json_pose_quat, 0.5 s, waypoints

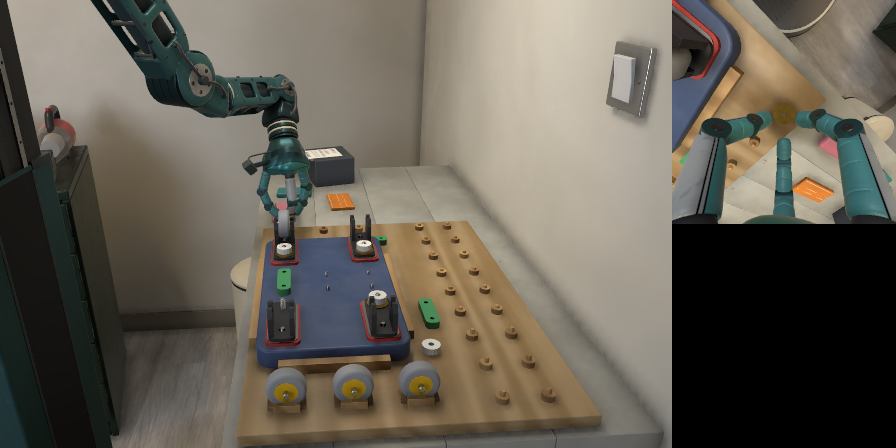R 298 322 868, 0 1 -100, -34 94 1, 32, tips 0 -25 152, 21 12 152, -21 12 152. Base. Camera 497 -789 1323, -8 91 -40, 100 8 -1
{"arm": {"position": [0.298, 0.322, 0.868], "rotation": [0.002, 0.175, -0.985, -0.003], "gripper": 0.032, "thumb": [0.000, -0.025, 0.152], "index": [0.021, 0.012, 0.152], "middle": [-0.021, 0.012, 0.152]}, "base": [0.000, 0.000, 0.000]}

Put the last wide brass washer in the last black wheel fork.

{"arm": {"position": [0.297, 0.322, 0.843], "rotation": [-0.002, 0.178, -0.984, -0.001], "gripper": 0.034, "index": [0.022, 0.012, 0.152], "middle": [-0.022, 0.012, 0.152]}}
